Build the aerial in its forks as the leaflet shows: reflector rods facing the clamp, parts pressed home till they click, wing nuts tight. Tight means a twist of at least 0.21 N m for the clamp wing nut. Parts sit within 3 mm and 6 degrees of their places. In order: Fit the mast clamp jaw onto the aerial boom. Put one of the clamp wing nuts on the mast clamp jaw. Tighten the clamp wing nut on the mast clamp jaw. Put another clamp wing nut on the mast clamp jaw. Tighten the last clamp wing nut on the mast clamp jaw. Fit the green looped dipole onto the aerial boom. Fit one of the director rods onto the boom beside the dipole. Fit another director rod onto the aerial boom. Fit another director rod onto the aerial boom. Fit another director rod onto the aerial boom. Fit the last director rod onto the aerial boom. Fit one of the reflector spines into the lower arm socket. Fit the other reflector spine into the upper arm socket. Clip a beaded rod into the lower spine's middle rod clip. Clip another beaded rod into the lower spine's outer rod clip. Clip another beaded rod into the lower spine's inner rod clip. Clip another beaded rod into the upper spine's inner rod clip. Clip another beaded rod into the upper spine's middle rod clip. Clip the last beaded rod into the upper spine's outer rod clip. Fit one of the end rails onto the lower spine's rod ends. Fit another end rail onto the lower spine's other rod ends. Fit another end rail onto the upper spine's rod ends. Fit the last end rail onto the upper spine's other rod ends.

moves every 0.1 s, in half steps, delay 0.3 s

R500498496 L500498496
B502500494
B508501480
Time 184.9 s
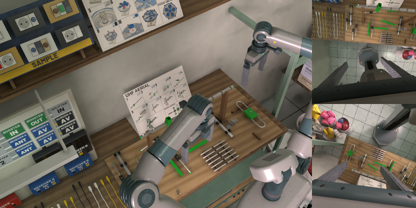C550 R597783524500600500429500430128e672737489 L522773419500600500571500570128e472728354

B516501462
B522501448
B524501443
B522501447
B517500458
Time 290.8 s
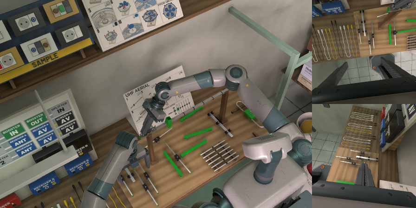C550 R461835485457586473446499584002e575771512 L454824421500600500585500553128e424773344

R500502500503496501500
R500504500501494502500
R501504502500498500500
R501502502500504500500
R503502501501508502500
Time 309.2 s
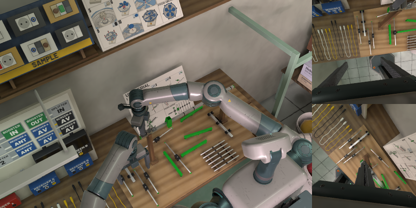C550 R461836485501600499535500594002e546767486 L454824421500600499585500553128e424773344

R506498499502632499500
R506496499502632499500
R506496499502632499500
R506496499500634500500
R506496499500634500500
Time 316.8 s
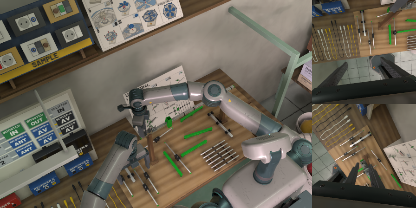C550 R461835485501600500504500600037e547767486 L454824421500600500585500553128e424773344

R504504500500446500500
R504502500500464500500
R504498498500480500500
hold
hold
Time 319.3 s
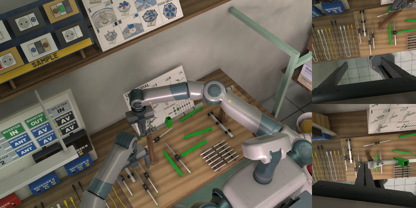C550 R461836485500600499597500523002e547764485 L454824421500600499585500553128e424773344

R506498499500626500500
R506498499500590500500
hold
hold
R506498499499504498500
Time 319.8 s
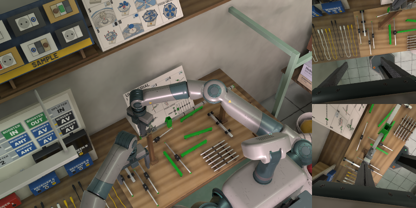C550 R461836485499600500575500433002e547760483 L454824421500600499585500553128e424773344

hold
hold
hold
R506494499500498500535
R506492499500490500500
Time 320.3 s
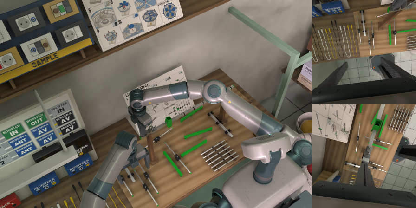C550 R461836485500600500565500424002e547759482 L454824421500600499585500553128e424773344

R504490500500452500500
R504494500500410500500
R504496498500376500500
R504498498500364500500
R504498498500360500500
R504498500500358500500e494520501
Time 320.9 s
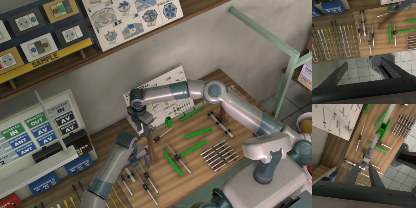C550 R461835485500600500586500448037e547761483 L454824421500600500585500553128e424773344

R504498500500358500500
R504498498501358502500
R504500498501360502500
R504498500500360500500
R504498500500360500500
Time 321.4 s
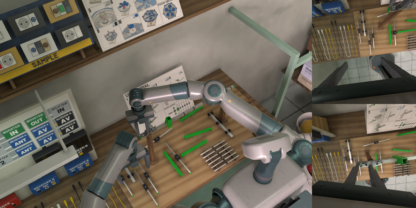C550 R461835485501600500593500538037e547764484 L454824421500600499585500553128e424773344

R504498498500358500500
R504498498500358500500
R504498498500364500500
R504502500500390500500
R504504500500418500500
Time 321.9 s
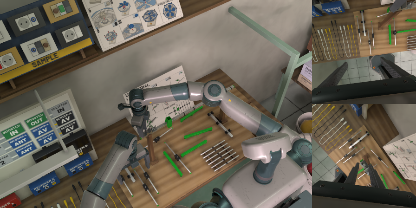C550 R461835485500600500514500599037e547767486 L454824421500600499585500553128e424773344

R504504500500446500500
R504500500500464500500
R504498498500480500500
R504498498
hold
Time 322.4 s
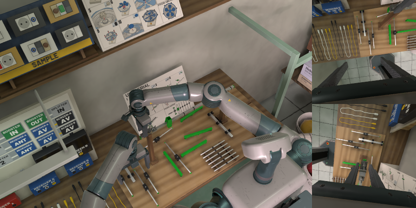C550 R461836485500600500442500581037e547770487 L454824421500600499585500553128e424773344

R504498500500500500463
hold
hold
hold
R504498498500508500500
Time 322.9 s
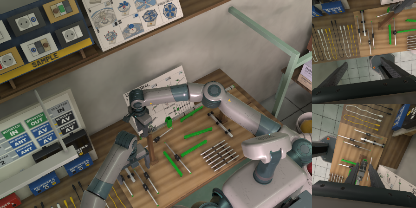C550 R461836485500600500435500576037e547770487 L454824421500600499585500553128e424773344

R504498498500544500500
R504498498500584500500
R504498498500616500500
R504498498501628502500e497486490
R504498498501632502500
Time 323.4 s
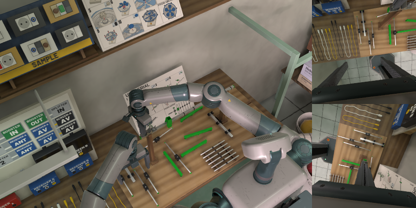C550 R461836485501600500445500584002e546770487 L454824421500600499585500553128e424773344

R504498498501634502500
R504498500500634500500
R504498500500634500500
R504498500500632500500
R504498500500632500500
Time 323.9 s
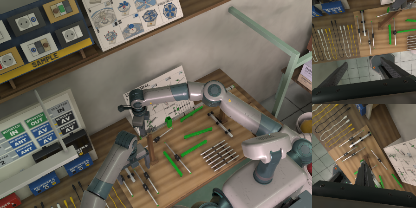C550 R461836485500600500536500593002e547766486 L454824421500600499585500553128e424773344

R504498500502632499500
R504498500502634499500
R504498500502634499500
R506498499500634500500
R506498499500634500500
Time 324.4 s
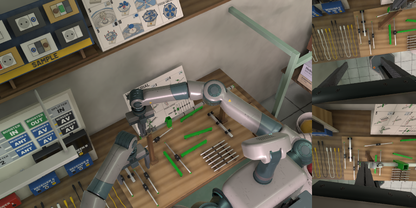C550 R461836485500600499597500523002e547763484 L454824421500600499585500553128e424773344

R507498501500626500500
R507498501499590498500e490492480
R507496501499548498535
R506494499
R506492499500496500500
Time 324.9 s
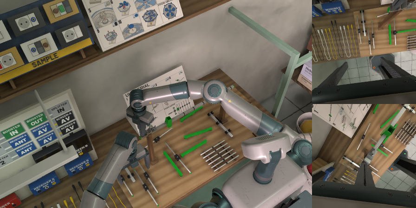C550 R461836485499600500580500439002e547760483 L454824421500600499585500553128e424773344

R504492498500454500500
R504494498500408500500
R504498498500376500500
R504498498501362502500
R504498500501360502500
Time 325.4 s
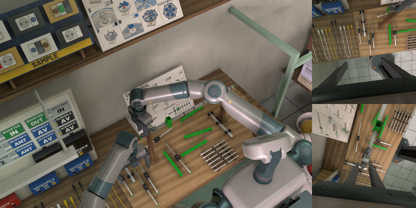C550 R461835485500600499575500434037e547760482 L454824421500600499585500553128e424773344

R504498500501358502500
R504498500500358500500
R504498498500358500500
R504498498500360500500
R504498498500360500500
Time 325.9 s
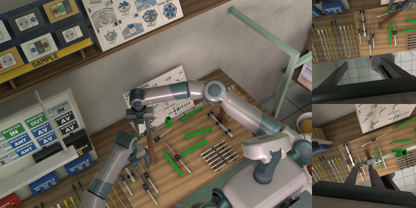C550 R461835485500600500598500518037e547763484 L454824421500600499585500553128e424773344

R504498500500360500500
R505498497500358500500
R504498500500358500500
R504498498500364500500
R504502498498390501500
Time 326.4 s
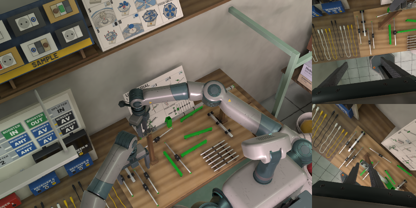C550 R461835485501600500535500594037e547767486 L454824421500600499585500553128e424773344

R504504500500420500500
R504504500500446500500
R504502500500464500500
R504500498500480500500
hold
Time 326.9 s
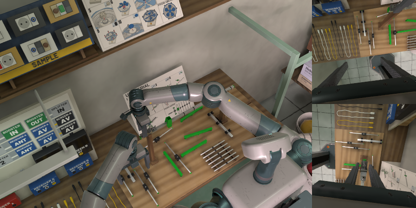C550 R461835485501600500448500586037e547770487 L454824421500600500585500553128e424773344

hold
R504498498500500500463
hold
hold
hold
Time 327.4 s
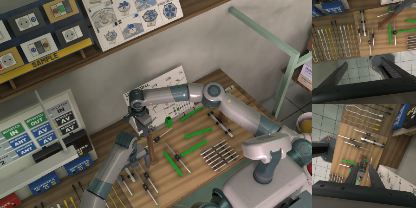C550 R461836485501600500435500576037e546771487 L454824421500600499585500553128e424773344

R506498499501506502500
R506498499501542502500
R504498500500586500500
R504498500498618501500e495490489
R504498500500630500500
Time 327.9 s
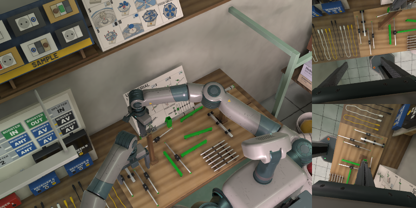C550 R461836485500600501437500577002e547770487 L454824421500600499585500553128e424773344

R504498500501632502500
R504498500501632502500
R504498500500632500500
R504498500500634500500
R504498500500634500500
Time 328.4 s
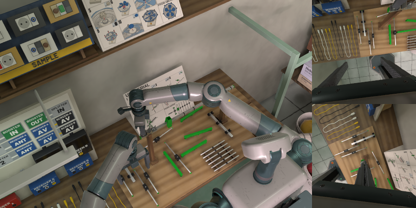C550 R461836485500600500507500600002e547768486 L454824421500600500585500553128e424773344

R504498500502634499500
R504498500502632499500
R504498500502632499500
R504498500502634499500
R504498500500634500500
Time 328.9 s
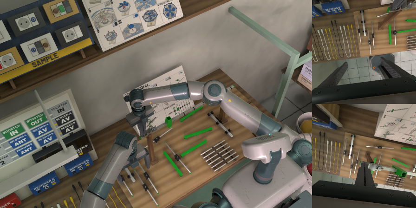C550 R461836485500600499587501550002e547765485 L454824421500600499585500553128e424773344

R506498499500634500500e490484480
R506496499500626500500
R506496499502590499500
hold
hold
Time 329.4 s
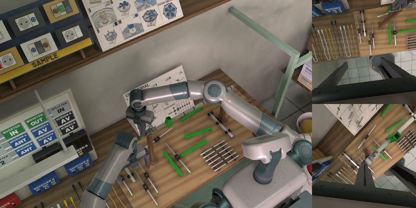C550 R461836485499600499590500455002e547761483 L454824421500600499585500553128e424773344

hold
hold
R507494501500500500535
R507490501500492500500
R506490499500454500500
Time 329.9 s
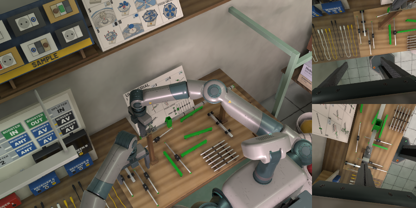C550 R461836485499600500565500424002e547759482 L454824421500600499585500553128e424773344

R504494498499410498500
R504498498499376498500
R502500499500362500500
R504500498501360502500
R504498498501358502500
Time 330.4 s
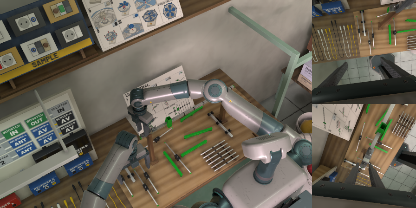C550 R461835485500600500580500440037e547760483 L454824421500600500585500553128e424773344

R504496500500358500500
R504498500500358500500
R504500498500360500500
R504498498500360500500
R504498498500360500500
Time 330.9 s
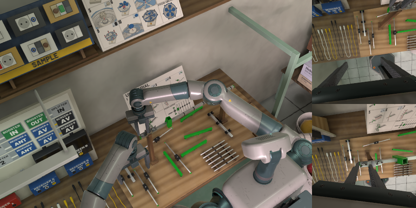C550 R461835485500600500593500538037e547764485 L454824421500600499585500553128e424773344

R504498500500358500500
R504498498498358501500
R504498500498364501500
R504502500500390500500
R504504500501420502500
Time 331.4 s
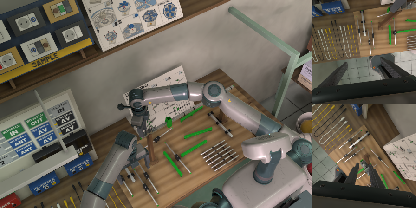C550 R461835485501600500504500600037e546769486 L454824421500600500585500553128e424773344

R504504498501446502500
R504500498500464500500
R504498498500480500500
R504498498500490500500
hold
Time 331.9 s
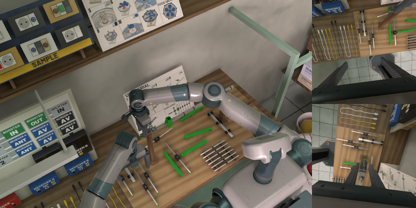C550 R461836485500600500442500581037e547770488 L454824421500600499585500553128e424773344

R504498500500500500463
R504498500
hold
hold
R504498498500508500500
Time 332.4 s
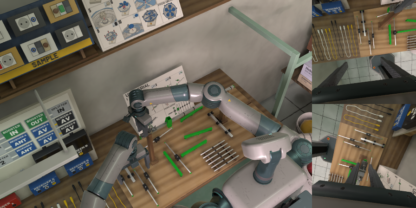C550 R461836485500600500435500576005e547771487 L454824421500600499585500553128e424773344

R504498498500544500500e497494490
R504498498500586500500
R504498498500616500500
R504498498500628500500
R504498500500632500500
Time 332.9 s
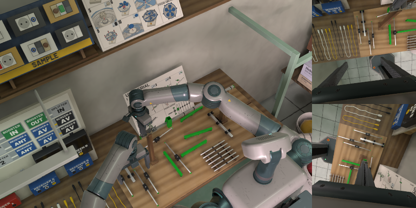C550 R461836485501600500440500580002e546770487 L454824421500600499585500553128e424773344

R504498500500632500500
R504498500502632499500
R504498500502634499500
R504498500502634499500
R504498500502634499500
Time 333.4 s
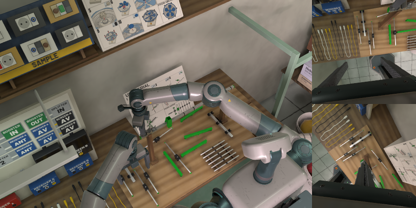C550 R461836485500600499535501594002e547767486 L454824421500600499585500553128e424773344

R504498500502632499500
R504498500502632499500
R504498500502634499500e495482482
R506498499502634499500
R506498499502634499500
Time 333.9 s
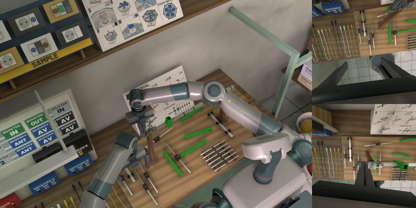C550 R461836485500600499595500532002e547765485 L454824421500600499585500553128e424773344

R506498499500626500500
R507498501500590500500
R507496501500548500535
R507494501
R506490499500496500500
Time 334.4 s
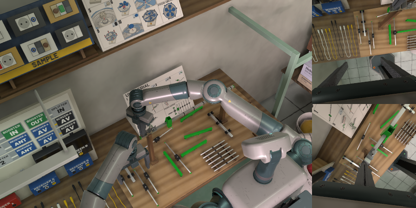C550 R461836485500600500574500433002e547759482 L454824421500600499585500553128e424773344

R504492498500454500500
R504494498500408500500
R504498498500376500500
R504498500500362500500
R504500500500360500500
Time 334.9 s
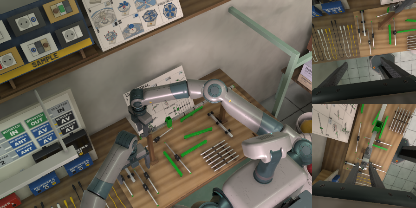C550 R461835485500600500570500429037e547759482 L454824421500600499585500553128e424773344

R504498498500358500500
R504498498500360500500
R504498498500360500500
R504498500500360500500
R504498498498358501500
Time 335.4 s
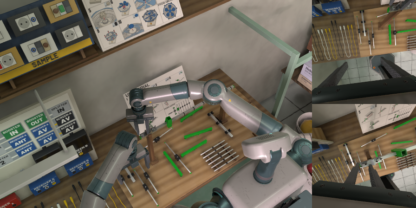C550 R461835485500600500596500528037e547764485 L454824421500600499585500553128e424773344

R504498498498358501500
R504498500501358502500
R504498500501358502500
R504500498500364500500
R504502500500390500500
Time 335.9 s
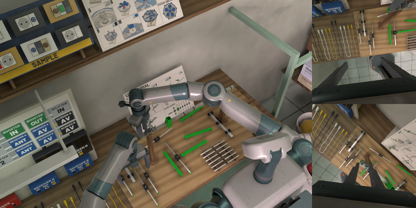C550 R461835485501600500534500594037e546767486 L454824421500600500585500553128e424773344

R504504498500420500500
R504504500500446500500
R504502498500464500500
R504498498500480500500
hold
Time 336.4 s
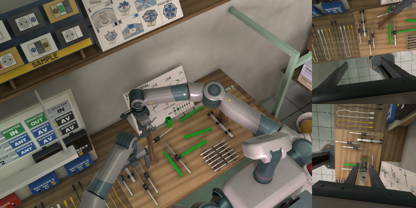C550 R461835485500600500445500583037e547770488 L454824421500600500585500553128e424773344

hold
R504498500500500500463
R504498500
hold
hold
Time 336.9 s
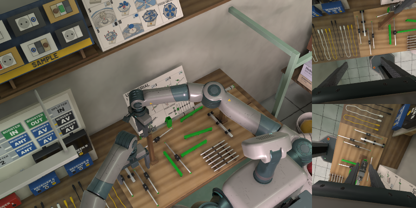C550 R461836485501600500435500576037e546771487 L454824421500600499585500553128e424773344

R504498498500506500500
R504498498500544500500
R504498498500586500500
R504498498500616500500e498490487
R504498498500628500500
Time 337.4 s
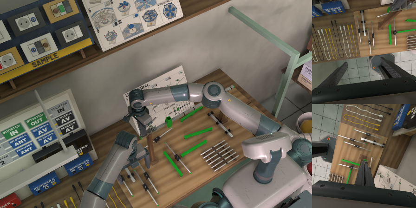C550 R461836485501600500435500576002e546771487 L454824421500600499585500553128e424773344

R504498498501632502500
R504498500502634499500
R504498500502634499500
R504498500500634500500
R504498500500632500500
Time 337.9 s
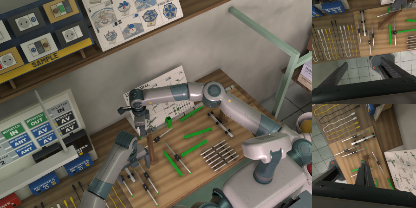C550 R461836485500600500517500599002e547768486 L454824421500600499585500553128e424773344

R504498500500632500500
R504498500500632500500
R504498500502634499500
R504498500502634499500
R506498499502634499500
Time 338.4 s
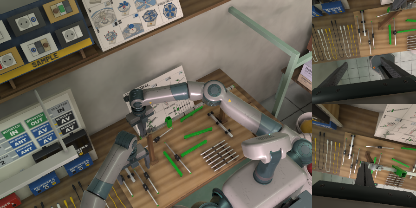C550 R461836485500600499587500550002e547765485 L454824421500600499585500553128e424773344

R506498499502634499500e492484479
R506498499500626500500
R507498501500590500500
hold
hold
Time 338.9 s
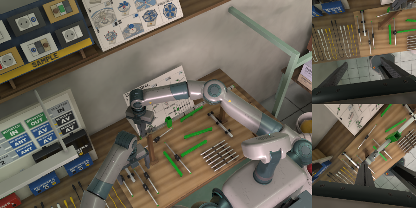C550 R461836485499600500585500447002e547760483 L454824421500600499585500553128e424773344

hold
hold
R506494499499500498535
R506490499499492498500
R506490499500454500500
